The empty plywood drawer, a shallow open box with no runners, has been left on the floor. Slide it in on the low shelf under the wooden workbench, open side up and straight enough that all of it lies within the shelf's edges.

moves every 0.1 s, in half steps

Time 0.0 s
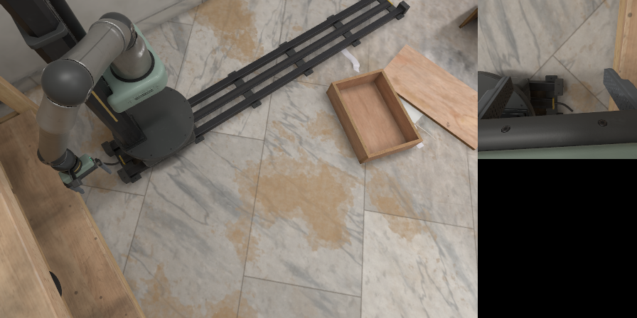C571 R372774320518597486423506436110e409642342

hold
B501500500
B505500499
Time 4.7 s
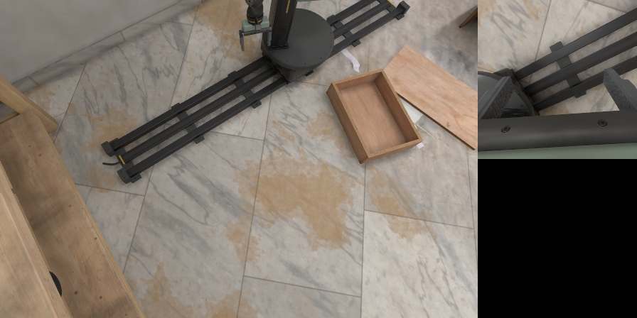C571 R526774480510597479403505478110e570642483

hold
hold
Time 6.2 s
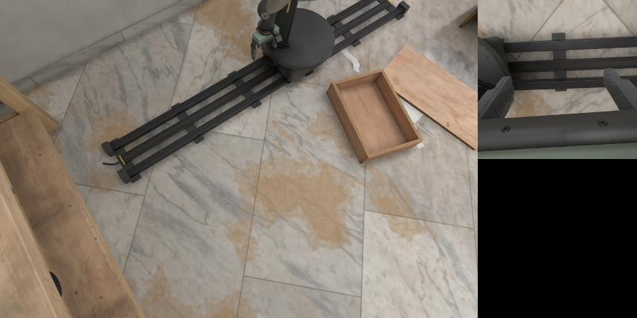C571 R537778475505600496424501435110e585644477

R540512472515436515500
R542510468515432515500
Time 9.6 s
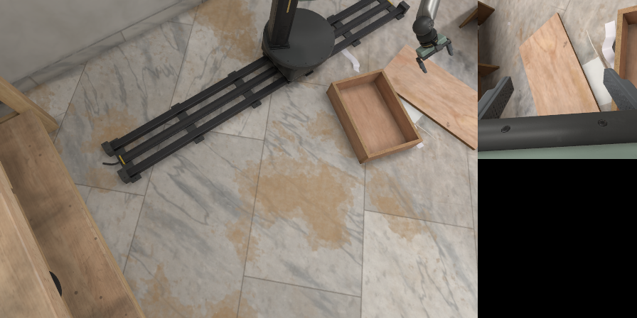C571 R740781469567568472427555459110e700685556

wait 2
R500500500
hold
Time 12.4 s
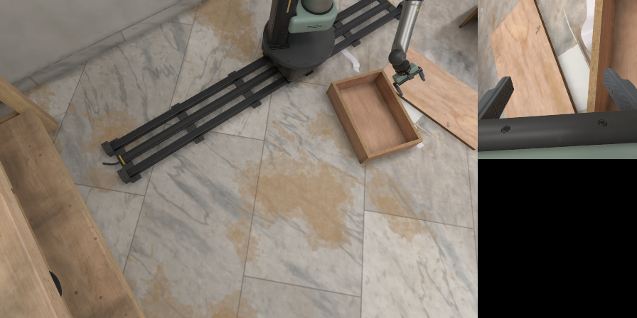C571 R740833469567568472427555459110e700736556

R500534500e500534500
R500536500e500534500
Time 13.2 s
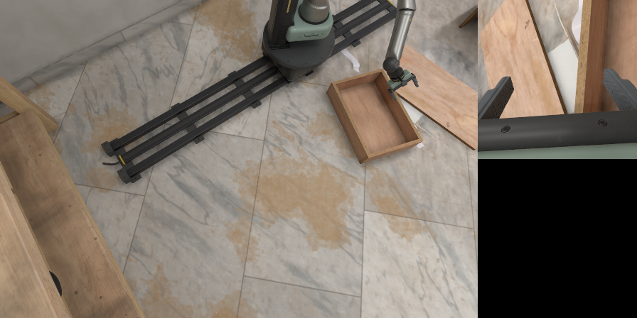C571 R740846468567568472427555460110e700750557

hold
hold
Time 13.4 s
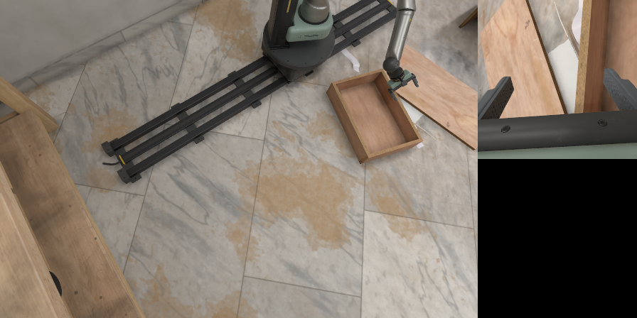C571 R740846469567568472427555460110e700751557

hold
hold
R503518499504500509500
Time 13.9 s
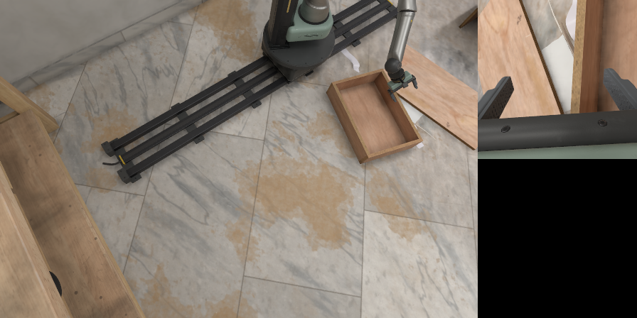C571 R741850468562574474423551461110e700751554

R506552497513500532500
R506556497513500534500
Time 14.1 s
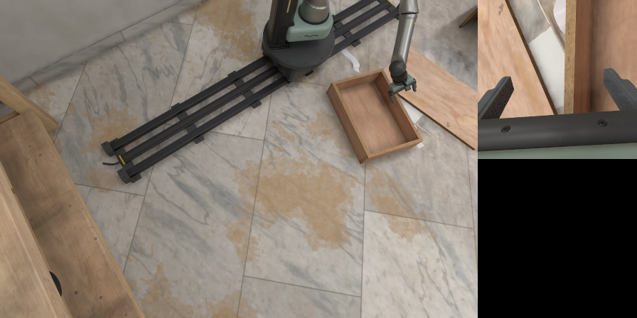C571 R742856468553582478417543464110e700751550

R506554497514500533500e498524458
R506552497514500533500e497538462
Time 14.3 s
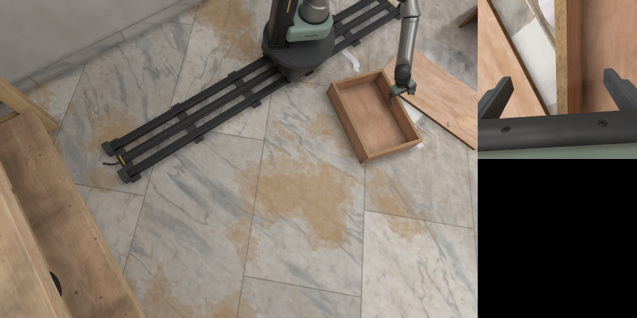C571 R742862467542589483413534466110e699753545

R506554497513500534500e495552470
R506552497513500534500e495572468
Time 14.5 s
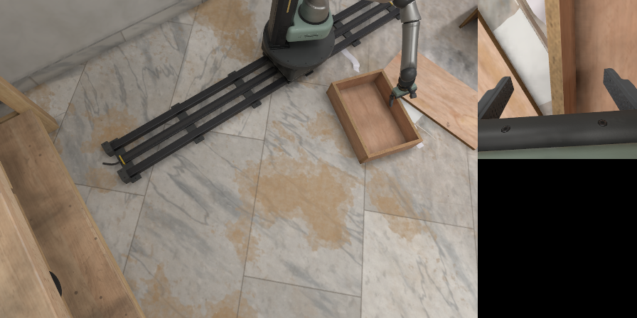C571 R743868467530595487409524467110e699758542

R505554496516500534500
R505556496514500533500
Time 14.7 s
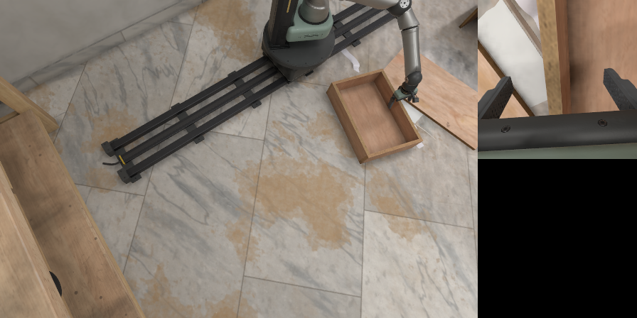C571 R744874467517598493406514468110e698767537

R505558496513500530500
R503562499509500521500
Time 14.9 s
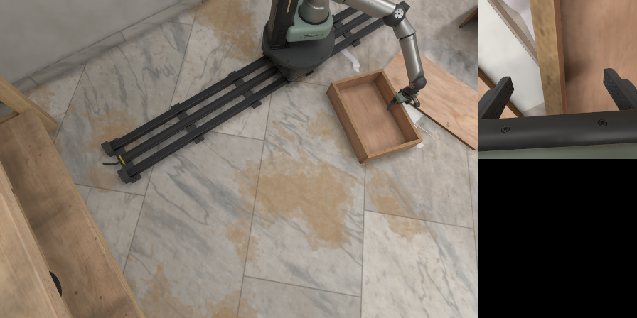C571 R744880466505600498405504468110e694778530

R500562500504500509500
R502550501
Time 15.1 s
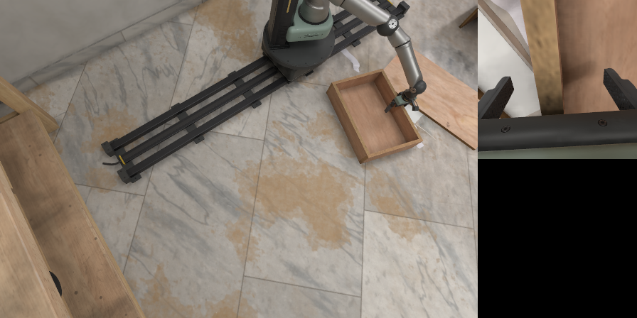C571 R744887466500600500405500468110e690786524

R502534501500500500500
R502516501
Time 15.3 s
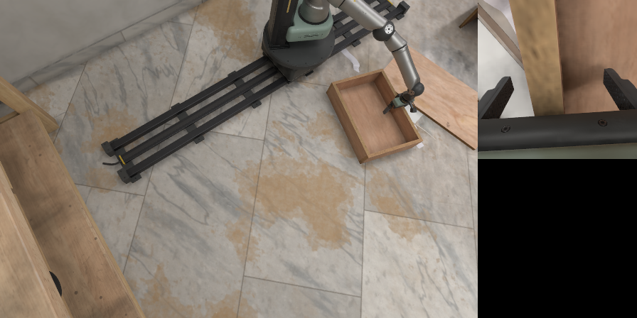C571 R744891466500600500405500468110e687789522

R502508501
hold
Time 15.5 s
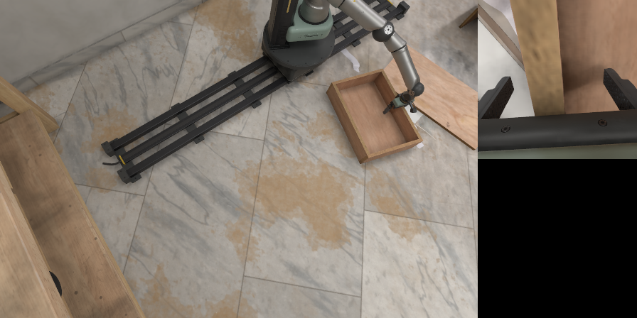C571 R744891466500600500405500468110e687789521

hold
R500508500502500501460
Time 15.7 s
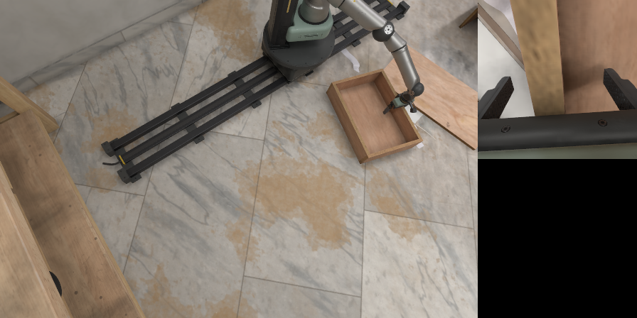C571 R745891466500600500405500468110e687789522

R500508500502500501460
R497508501500500500460
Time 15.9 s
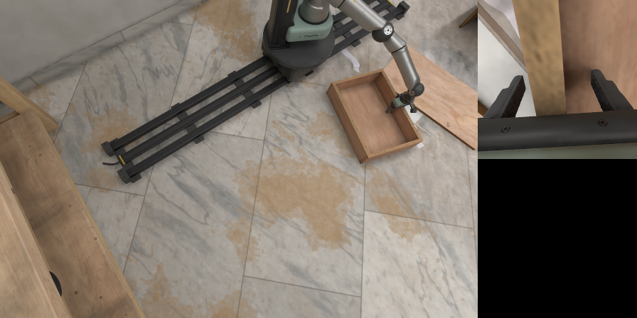C571 R745891466500600500405500468070e687790521

R496508503502500501460
R496508503502500501460
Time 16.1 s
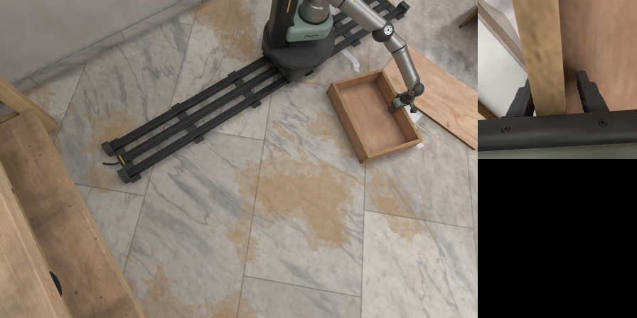C571 R745891466500600500405500468031e687790521

R497508501500500500469
hold
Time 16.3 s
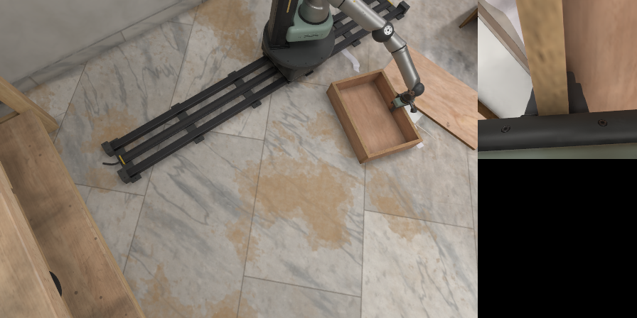C571 R745891466500600500405500468018e687790521

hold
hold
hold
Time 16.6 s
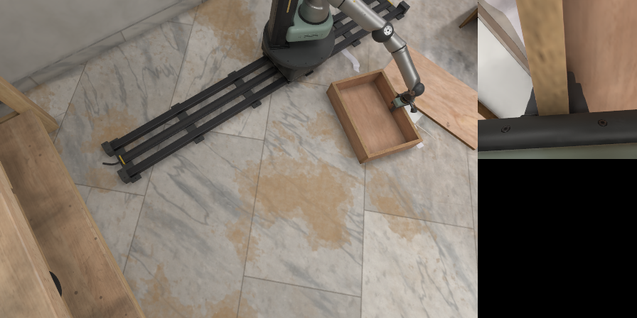C571 R745891466500600500405500468018e687790521

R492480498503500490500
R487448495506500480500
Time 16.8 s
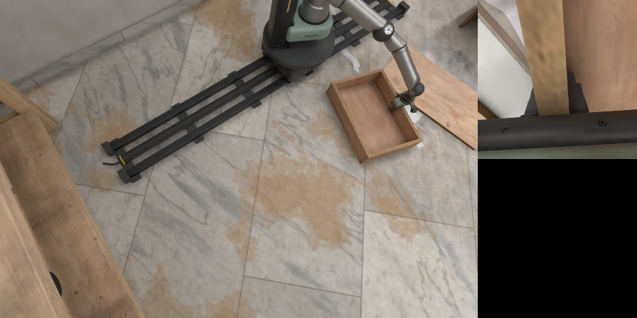C571 R744890466501600500405501468018e689787523

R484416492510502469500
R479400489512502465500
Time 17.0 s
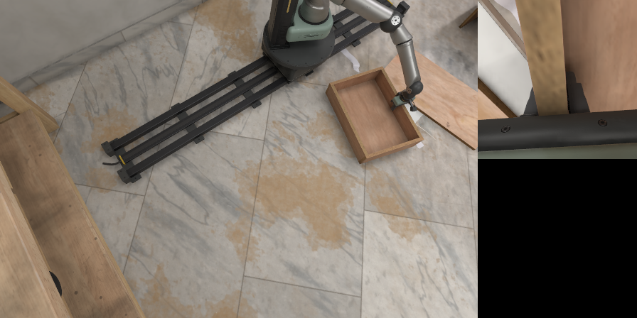C571 R743882466511599503406512469022e694776528

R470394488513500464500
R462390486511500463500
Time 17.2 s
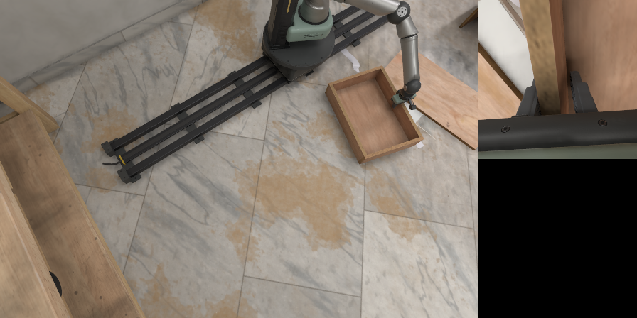C571 R740871465524597508408525469034e695763527

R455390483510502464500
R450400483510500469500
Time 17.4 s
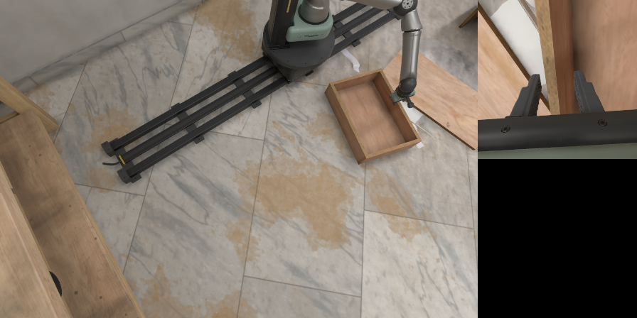C571 R735859463536592511412538471034e694749525

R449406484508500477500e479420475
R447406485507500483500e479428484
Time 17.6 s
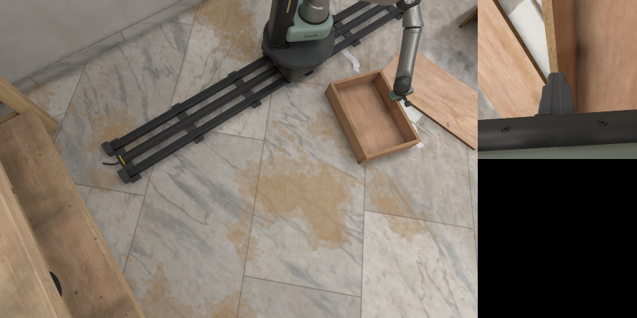C571 R730849461545588514416547472000e692740522

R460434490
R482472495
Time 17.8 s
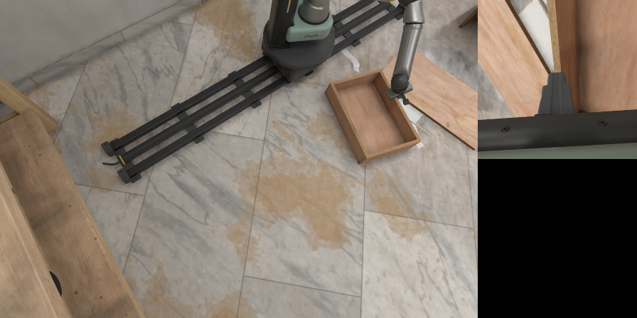C571 R725841459548586515418550473000e690734521

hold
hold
